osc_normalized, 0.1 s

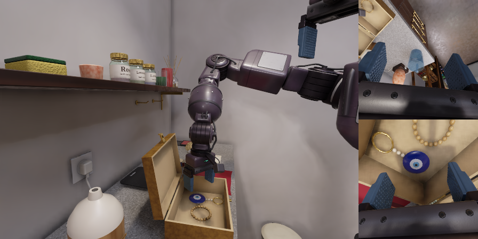R 503 -364 86, 1 -2 -100, 99 13 0, 86. L 457 -41 470, 0 0 -100, 0 100 0, 94. Camera 829 89 390, -47 -87 -15, -88 47 1

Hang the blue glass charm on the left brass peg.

[0.000, -0.014, -0.060, 0.000, 0.000, 0.000, -0.82, 0.000, 0.000, 0.000, 0.000, 0.000, 0.000, -1.00]
